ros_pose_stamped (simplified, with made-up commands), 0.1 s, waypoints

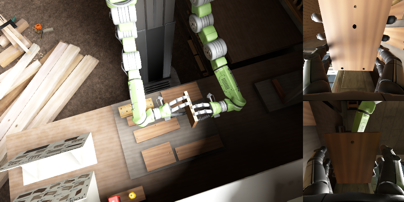R 503 1 1021, 0 100 0, 0 0 100, 126, tips 18 -75 146, 18 74 147, -18 74 147, -18 -74 147. L 563 17 1021, -1 -100 0, 0 0 -100, 113, tips 18 65 148, 18 -64 147, -18 -64 147, -18 64 147. Base. Camera 901 -286 2208, -37 9 -92, 29 96 -2
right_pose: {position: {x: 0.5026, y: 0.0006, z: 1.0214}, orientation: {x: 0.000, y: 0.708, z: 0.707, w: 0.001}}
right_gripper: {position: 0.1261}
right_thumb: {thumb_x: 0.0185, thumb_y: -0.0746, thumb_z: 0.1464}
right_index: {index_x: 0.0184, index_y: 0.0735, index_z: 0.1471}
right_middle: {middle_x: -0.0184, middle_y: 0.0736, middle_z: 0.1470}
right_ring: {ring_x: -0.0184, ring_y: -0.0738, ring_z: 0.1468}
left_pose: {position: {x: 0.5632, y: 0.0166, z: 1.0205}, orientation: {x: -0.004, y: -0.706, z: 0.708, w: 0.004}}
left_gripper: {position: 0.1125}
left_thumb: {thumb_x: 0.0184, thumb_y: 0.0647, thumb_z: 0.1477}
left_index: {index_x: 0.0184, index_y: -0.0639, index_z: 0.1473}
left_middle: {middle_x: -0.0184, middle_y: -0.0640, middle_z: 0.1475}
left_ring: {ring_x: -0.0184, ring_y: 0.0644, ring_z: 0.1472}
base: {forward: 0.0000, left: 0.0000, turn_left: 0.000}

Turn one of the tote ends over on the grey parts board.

right_pose: {position: {x: 0.5019, y: -0.0101, z: 1.0216}, orientation: {x: 0.000, y: 0.709, z: 0.706, w: 0.001}}
right_thumb: {thumb_x: 0.0185, thumb_y: -0.0754, thumb_z: 0.1461}
right_index: {index_x: 0.0184, index_y: 0.0734, index_z: 0.1471}
right_middle: {middle_x: -0.0184, middle_y: 0.0735, middle_z: 0.1471}
right_ring: {ring_x: -0.0184, ring_y: -0.0730, ring_z: 0.1467}
left_pose: {position: {x: 0.5640, y: 0.0169, z: 1.0212}, orientation: {x: -0.001, y: -0.706, z: 0.708, w: 0.000}}
left_gripper: {position: 0.0974}
left_thumb: {thumb_x: 0.0184, thumb_y: 0.0168, thumb_z: 0.1451}
left_index: {index_x: 0.0184, index_y: 0.0060, index_z: 0.1354}
left_middle: {middle_x: -0.0184, middle_y: 0.0059, middle_z: 0.1356}
left_ring: {ring_x: -0.0184, ring_y: -0.0056, ring_z: 0.1350}
base: {forward: -0.0006, left: 0.0002, turn_left: 0.000}
